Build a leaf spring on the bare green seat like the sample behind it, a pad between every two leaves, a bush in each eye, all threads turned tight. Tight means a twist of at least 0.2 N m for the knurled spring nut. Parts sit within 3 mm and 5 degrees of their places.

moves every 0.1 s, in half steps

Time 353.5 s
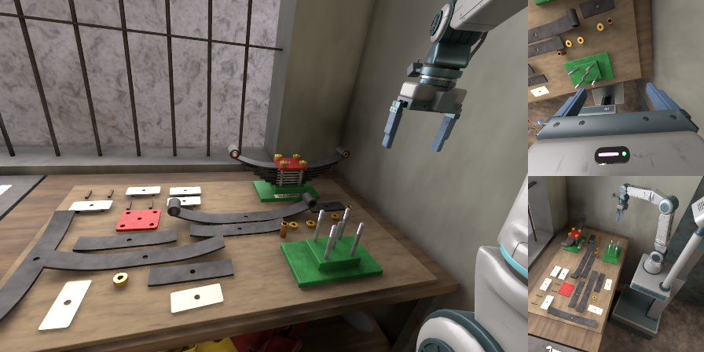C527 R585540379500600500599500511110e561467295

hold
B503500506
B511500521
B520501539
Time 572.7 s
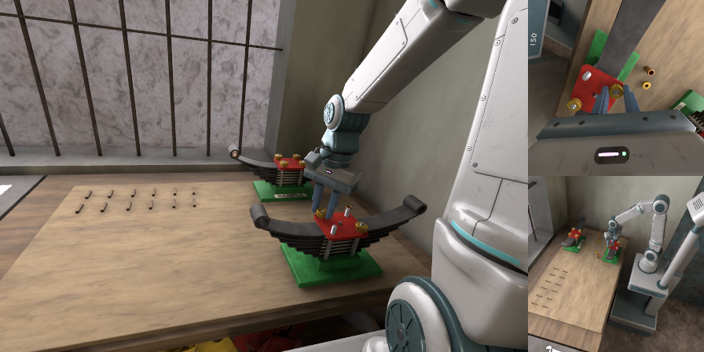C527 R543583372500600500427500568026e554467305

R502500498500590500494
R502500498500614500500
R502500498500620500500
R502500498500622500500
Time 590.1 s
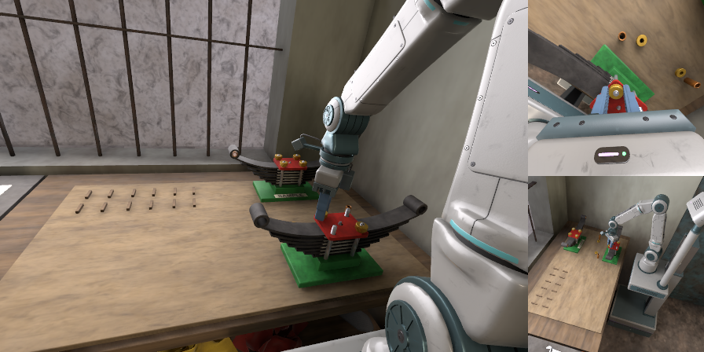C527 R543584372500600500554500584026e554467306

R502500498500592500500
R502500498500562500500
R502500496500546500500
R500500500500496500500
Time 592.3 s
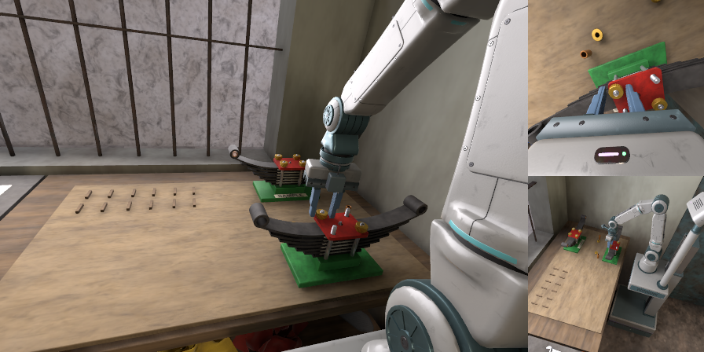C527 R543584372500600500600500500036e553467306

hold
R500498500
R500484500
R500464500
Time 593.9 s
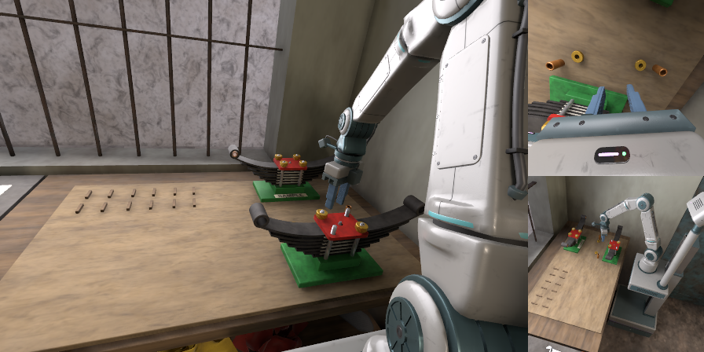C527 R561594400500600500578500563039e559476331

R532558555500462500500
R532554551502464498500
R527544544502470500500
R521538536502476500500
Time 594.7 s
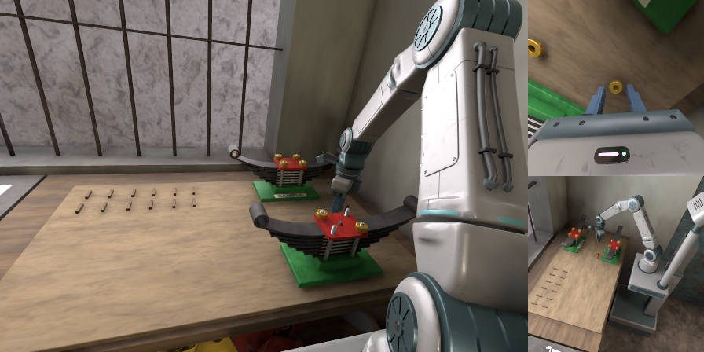C527 R568608413500600500555500584039e567489348

hold
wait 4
R500510500500498498500
R500518500
R498522500
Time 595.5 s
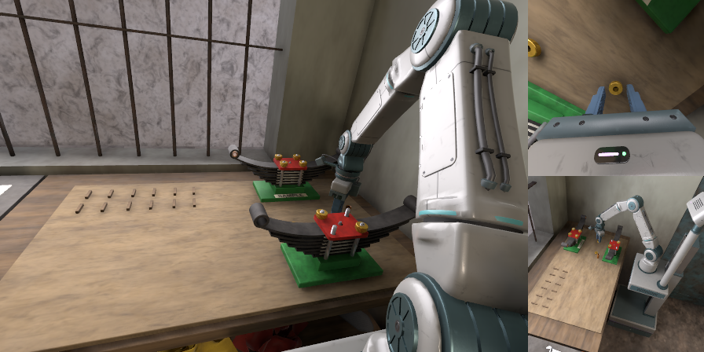C527 R569610413501600500554500584039e566489349

R498520500
R500518498
R500514498
R500508500
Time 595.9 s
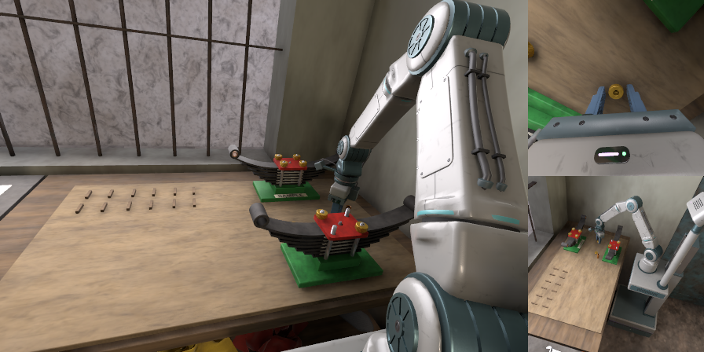C527 R568613412500600500554500584039e566491351

hold
hold
R500500500500500500481
hold
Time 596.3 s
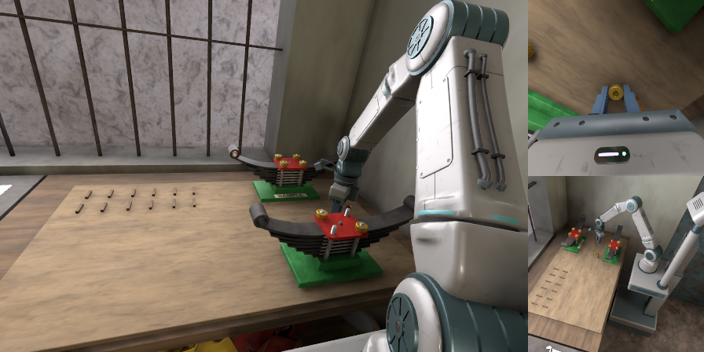C527 R568614412501600500554500584026e566491351

hold
hold
R500500500500500500493
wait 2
R500478500
R500454500
R500422498
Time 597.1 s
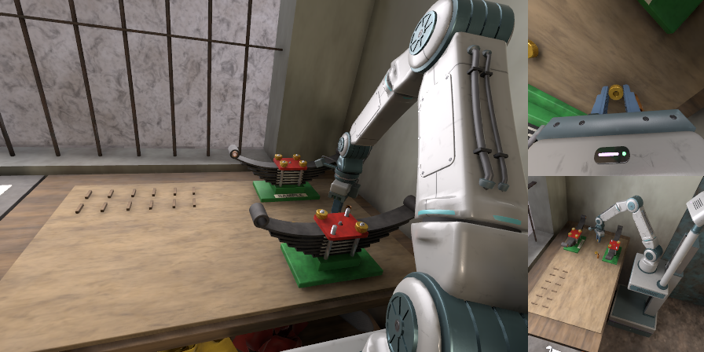C527 R568609413501600500554500584026e566489349

R498404496
R495390488500494500500
R490390473500486500500
R484404451500476500500
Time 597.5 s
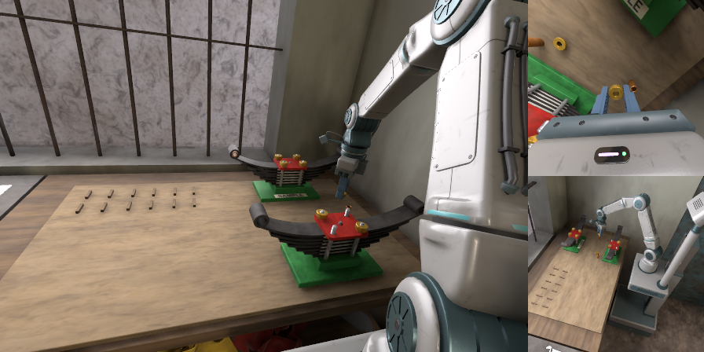C527 R567588410501600500551499586026e565480337

R475422434500468500500
R472450424498462500500
R470470421498460500500
R470484419498460502500
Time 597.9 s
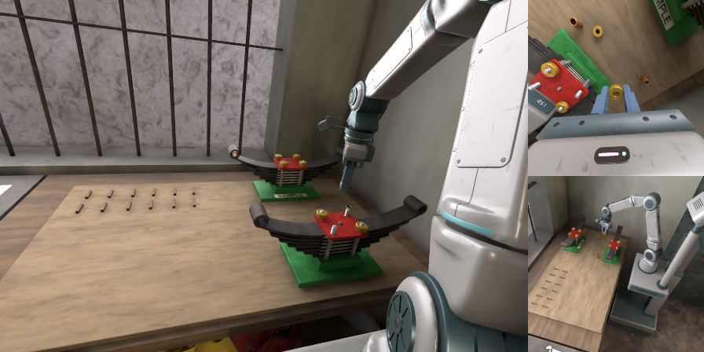C527 R562577396501600500527499596026e562471320

R468486419500460500500
R470486419500460500500
R470486419500460500500
R470486419498460500500
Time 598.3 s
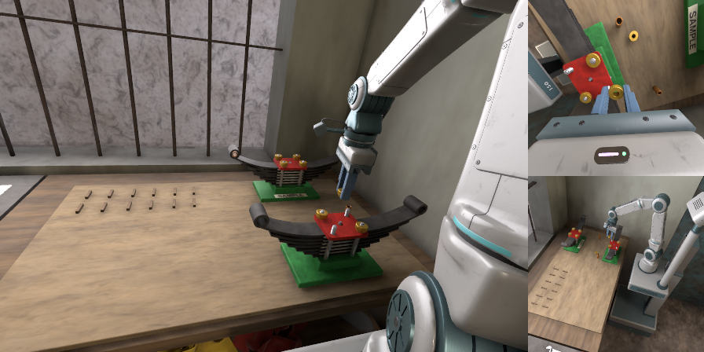C527 R555574379500600501499499600026e557467305

R470486419498460500500
R470486423498462500500
R474492428500464500500
R479510440500470500500
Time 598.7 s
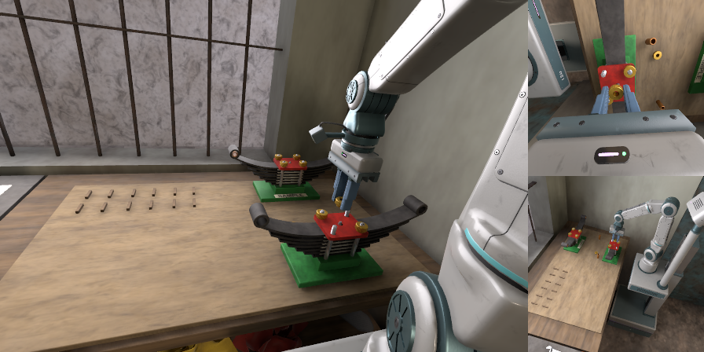C527 R549571363501600501472500596026e552465289

R485528459500478500500
R492532479498488502500
R497526492
R500514498
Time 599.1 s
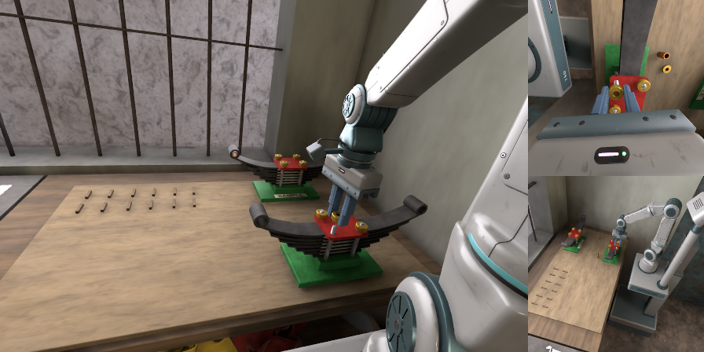C527 R546577358500600500462500593026e552465287

hold
R500500500
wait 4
R500508502
R500516502
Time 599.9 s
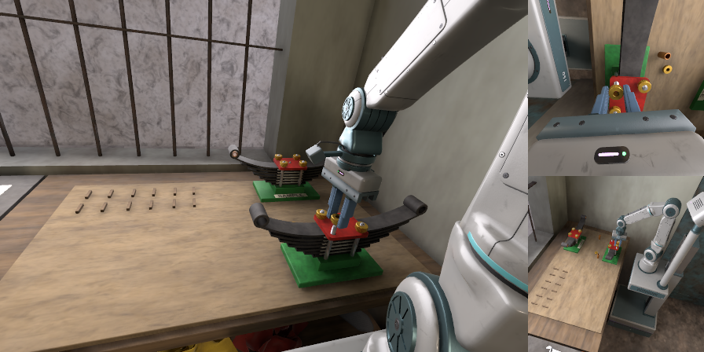C527 R546578358500600500462500593026e552465288

R500520502
R500520500
R500518498
R500516500500508498500
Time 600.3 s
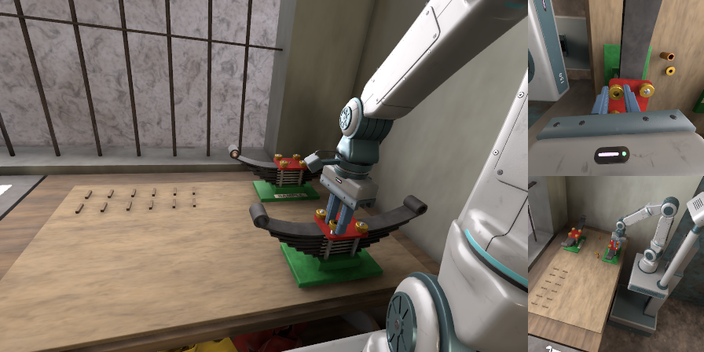C527 R546582358500600500462500593026e553465292

R500508500500544498500
R500504500500584500500
R500502500502608500500
R500502500502612500504
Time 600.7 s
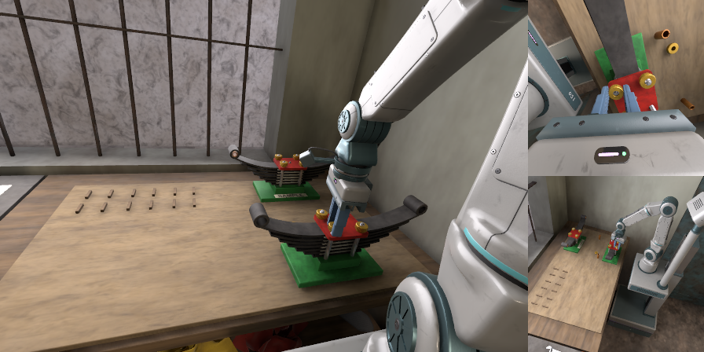C527 R546583358501600500510500599026e553465292

R500502500500612500500
R502502500500612502500
R502502500502612500500
R502502500500614500500
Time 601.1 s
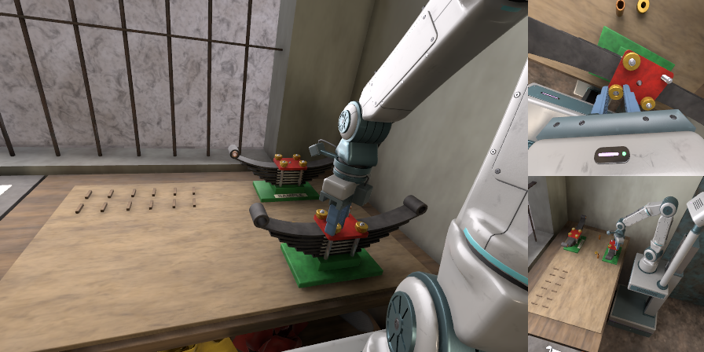C527 R546583358500600500578500563026e553465292

R502502500500614500500
R502502498500612500500
R502502498500612500500
R502502498500614500500
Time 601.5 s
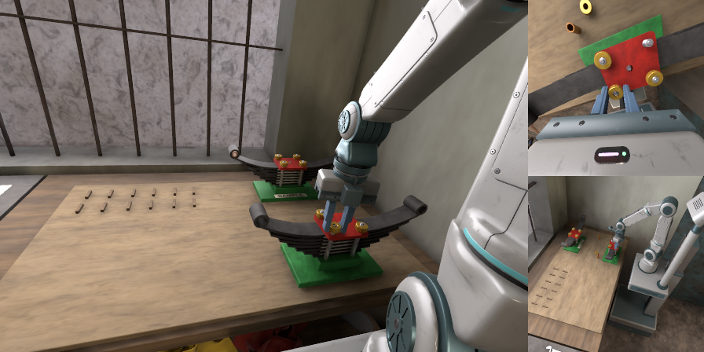C527 R546583358500600500599500489026e553465293

R502502498500614500500
R502502498500612500500
R502502500500612500500
R502502500502612500500
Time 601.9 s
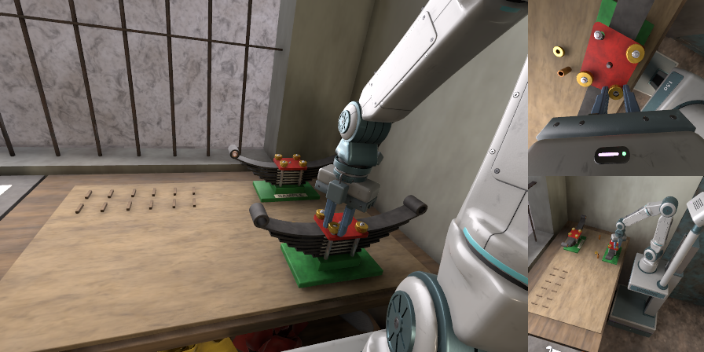C527 R546583358500600500562500422026e553465293

R502502500502614500500
R502502500500614500500
R502502500500612500500
R502502500502612500500
